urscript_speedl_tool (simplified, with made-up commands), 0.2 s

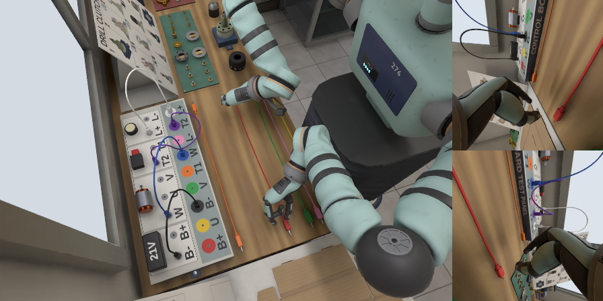R -6 684 521, -20 78 60, -95 -1 -31, 11, tips 13 23 104, 13 56 105, 6 36 62. L 112 687 159, 19 78 -59, 93 5 36, 11, tips 13 -23 104, 13 -56 106, 5 -36 62. Base. Camera 746, -3 89 45, 100 3 0

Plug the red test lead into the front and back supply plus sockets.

right: speedl(in_tool([-0.035, -0.059, 0.118, -0.01, -0.32, -0.06]), a=5)
right: rq_move(220)
right: set_thumb([0.000, 0.000, 0.000])
right: set_index([0.000, 0.000, 0.000])
right: set_middle([0.000, 0.000, 0.000])
left: speedl(in_tool([0.035, 0.071, 0.046, 0.00, -0.35, 0.21]), a=5)
left: rq_move(222)
left: set_thumb([0.000, 0.000, 0.000])
left: set_index([0.000, 0.000, 0.000])
left: set_middle([0.000, 0.000, 0.000])
set_base([0.000, 0.000, 0.00])
